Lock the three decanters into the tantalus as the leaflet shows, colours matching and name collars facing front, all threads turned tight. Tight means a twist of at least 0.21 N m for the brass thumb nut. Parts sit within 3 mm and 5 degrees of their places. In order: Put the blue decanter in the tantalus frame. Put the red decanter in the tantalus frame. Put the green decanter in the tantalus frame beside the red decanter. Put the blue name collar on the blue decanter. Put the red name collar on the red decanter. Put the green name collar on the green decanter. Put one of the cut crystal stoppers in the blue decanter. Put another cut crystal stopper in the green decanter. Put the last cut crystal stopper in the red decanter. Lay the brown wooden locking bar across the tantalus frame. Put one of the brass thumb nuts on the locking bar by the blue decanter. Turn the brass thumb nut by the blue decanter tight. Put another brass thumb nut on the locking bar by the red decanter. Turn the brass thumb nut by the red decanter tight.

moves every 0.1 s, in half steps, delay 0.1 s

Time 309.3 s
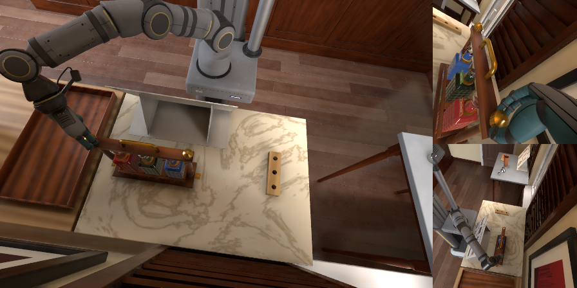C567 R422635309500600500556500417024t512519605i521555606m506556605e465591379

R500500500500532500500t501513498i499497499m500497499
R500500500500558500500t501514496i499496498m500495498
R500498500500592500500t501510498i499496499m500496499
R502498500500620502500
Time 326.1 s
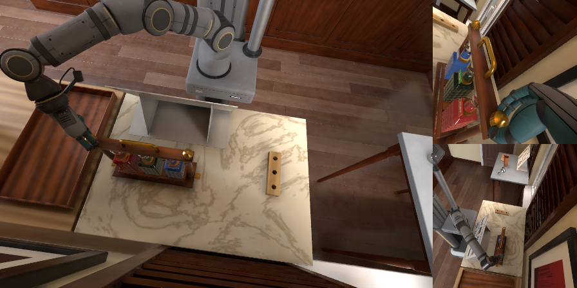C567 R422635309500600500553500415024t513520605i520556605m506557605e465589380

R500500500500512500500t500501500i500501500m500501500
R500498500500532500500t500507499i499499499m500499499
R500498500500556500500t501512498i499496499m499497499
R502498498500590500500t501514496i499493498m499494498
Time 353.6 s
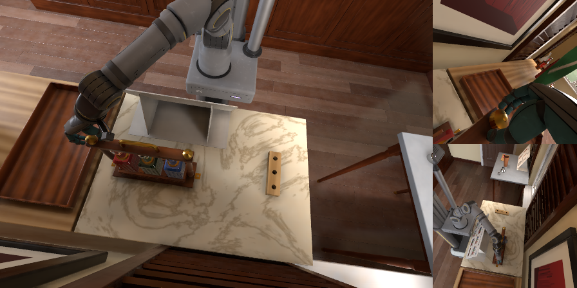C567 R422636309500600500402500481034t513516605i520563605m505563606e501574371

hold
hold
Rt500504500i500497500m500497500
Rt500506500i500495500m500494500
Rt500506500i500495500
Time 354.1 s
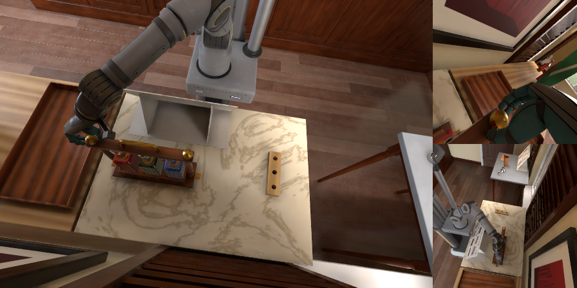C567 R422636309500600500402500480029t513518605i520560605m505560606e501574372

Rt500506500i500495500m500494500
Rt500501500i500495500m500494500
Ri500495500m500499499
Rt500509498i499497499m500496498
Rt502523492i498492497m500491495
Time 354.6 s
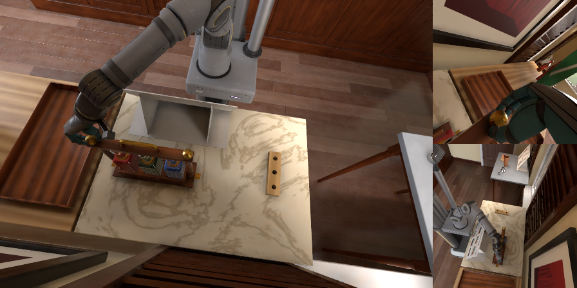C567 R422636309500600500402500480023t513520605i520555606m505556605e501574372

Rt504534485i498486494m500485493
Rt502527490i498488496m500487495
Rt501524491m499488495
Ri498489497
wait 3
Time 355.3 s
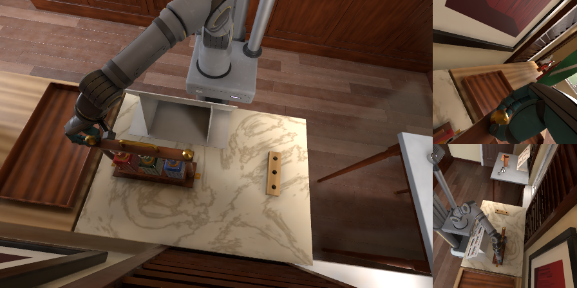C567 R422636309500600500402500480019t513524604i521554605m504556605e501574372

hold
hold
Rt502527489i498488496m500486495
Rt502530487i498486495m500485494
Rt503533485i498484494m500483493
hold
Ri497485495
Ri496486495m500483492
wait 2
R498498502500508500500
R498498502500516500500
R498498502500522500500
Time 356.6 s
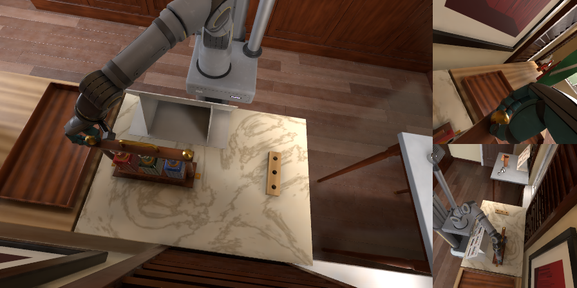C567 R422636309500600500401500484019t512524604i520554605m504556605e502575371

R498498502500526500500
R498498504500526500500
R498498504500526500500
R500498504500526500500
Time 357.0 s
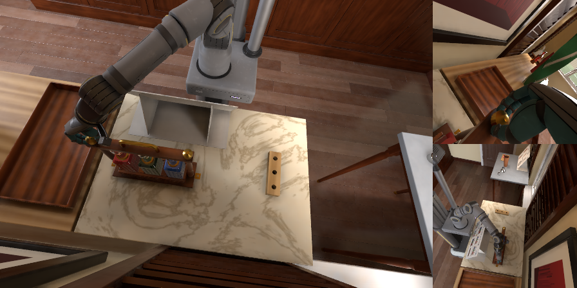C567 R422636308500600500400500496019t511523604i520554605m505556605e502577368

R500498504500528500500
R500498502500528500500
R500500502500528500500
R498498504500528500500
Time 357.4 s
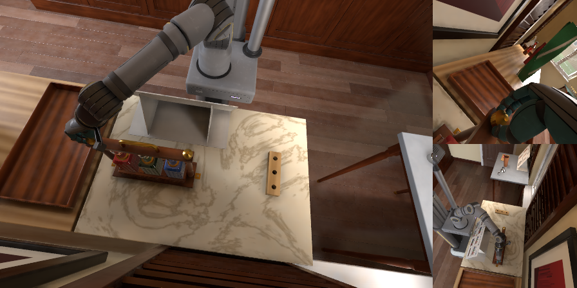C567 R422636309500600500400500510019t509524604i520554605m505556605e502580366

R500498504500526500500t509532485
R500498504500526498500
R500498504500526498500
R500498504500528500500
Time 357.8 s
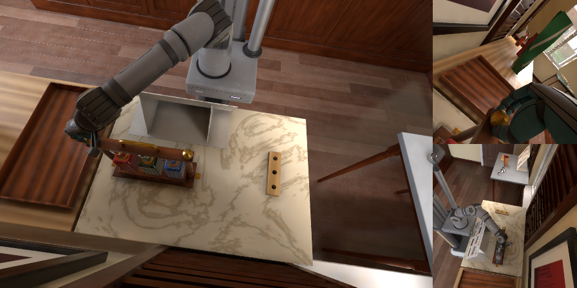C567 R422636309500600500403500523018t509524604i520554605m505556605e502583363

R500500504500526500500
R500498504502520500500t510532485i497485494
hold
hold
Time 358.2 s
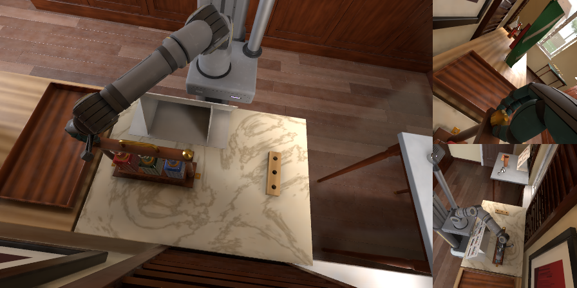C567 R422636309500600500406500534018t508524604i520554605m505556605e501585361

Rt512532485
hold
hold
R500498502500510500500
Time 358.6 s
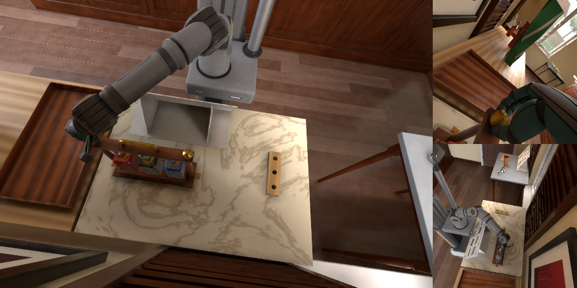C567 R422636309500600500406500534019t510524604i520555605m505556605e500586361

R500498502500518500500
R498498502500524500500
R500498502498526500500
Rt512532484i497484494
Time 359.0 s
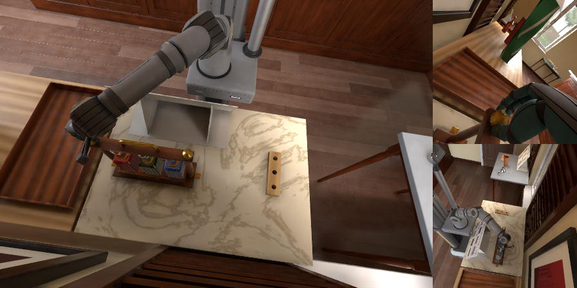C567 R422636309500600500410500544018t509524604i520554605m505556605e499588359

R500498502500512500500
hold
hold
hold
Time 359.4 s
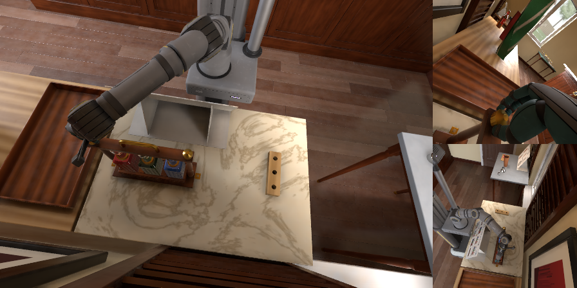C567 R422636309500600500412499547018t510524604i520554605m505556605e498589358

Rt513532484
R500498502500504498500
R500498502500510498500
R500498502500518498500
R500498502500524500500
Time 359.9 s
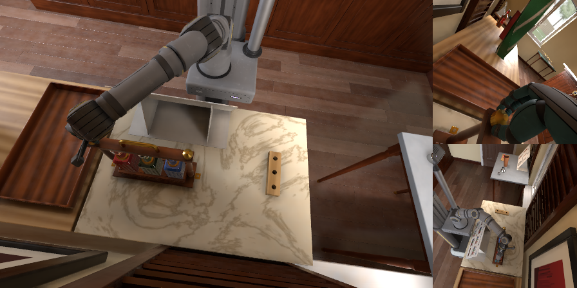C567 R422636309500600500413500549019t511524604i520555605m505556605e497591358

R500498502500526500500
Rt513533484
hold
hold
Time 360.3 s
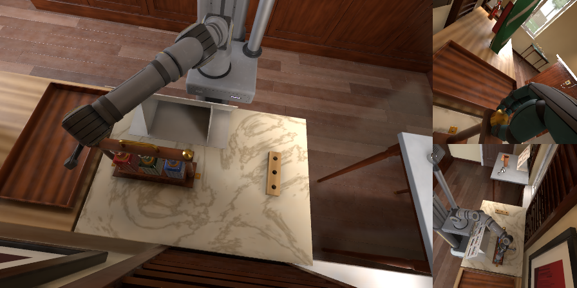C567 R422636309500600500419500558019t510524604i520554605m505556605e494594357

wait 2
Rt508518494i498491497m500491496
Rt500501500i500499500m500499500
Rt500499500i500501500m500501500
Rt500499500i500502500m500501500
Rt501499500i499502500m500502500
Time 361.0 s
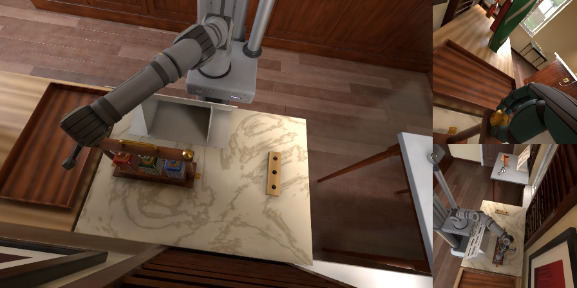C567 R422636309500600500419500559023t509521604i521556605m505558606e494594357

Rt501498500i499502500m500502500
Rt502491500i499509500m500508500
Rt502492500i500510500m500506500
Rt502495500i500506500
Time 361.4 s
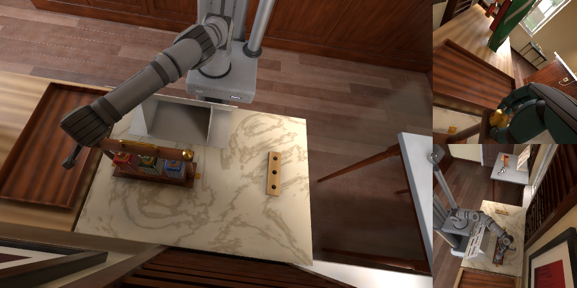C567 R422636309500600500419500559033t511517604i520562605m505563606e494594357

Ri500501500
Ri500498500
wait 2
R500484500t500495500i500505500m500505500
R500468502t500489500i500511500m500511500
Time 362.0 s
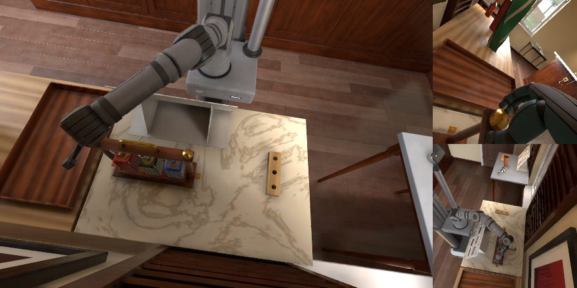C567 R422635309500600500419500559040t512513604i520566605m505566606e494594357

R500450502496498502500
R500438506492494506500
R501436518483484511500
R504438534473474518500
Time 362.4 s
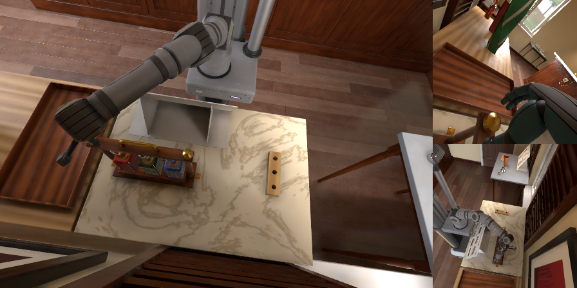C567 R422627309498600497418500557060t512503604i520575605m505576606e495590359

R507444550461462522500
R509448564453454525500
R510452570447450523500
R508456574445448519500
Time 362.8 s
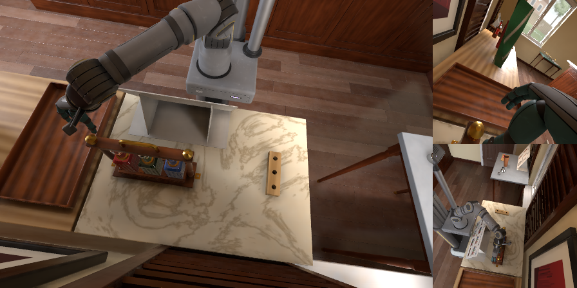C567 R423618316489597477409499541060t512503604i520576605m505576606e509569377

R508468568447452513500
R505488556454458509500
R506504538466470504500e421486663
R505510520480480501500
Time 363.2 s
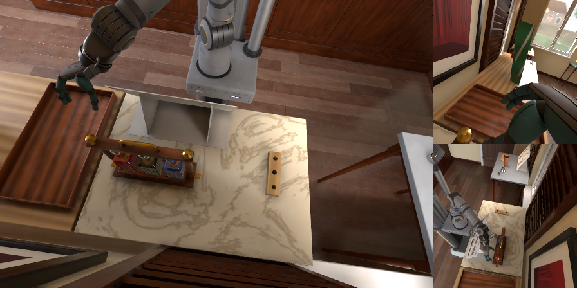C567 R424613325490585449402499518060t512503604i520576605m505576606e503560408

hold
hold
hold
hold
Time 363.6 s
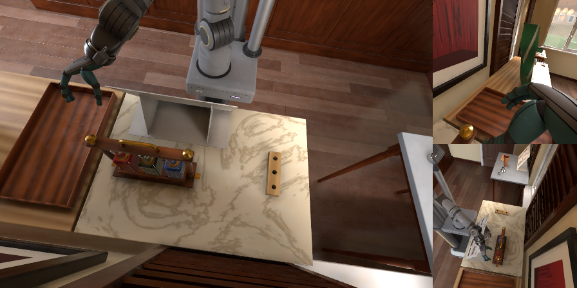C567 R424613327493582443401500511060t512503604i520576605m505576606e499560415

hold
hold
hold
hold
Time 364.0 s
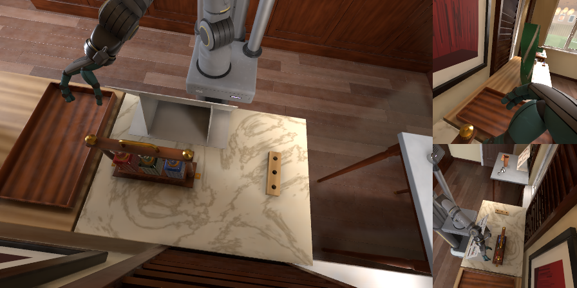C567 R424613327493582443401500511060t512503604i520576605m505576606e499560415

hold
hold
hold
hold
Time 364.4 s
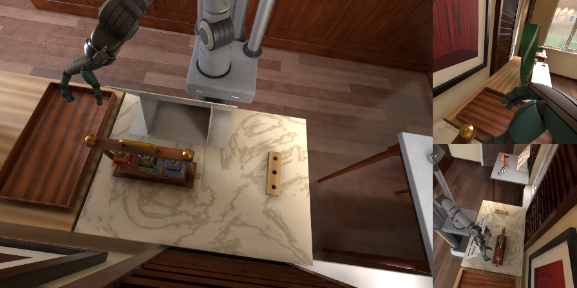C567 R424613327493582443401500511060t512503604i520576605m505576606e499560415

done
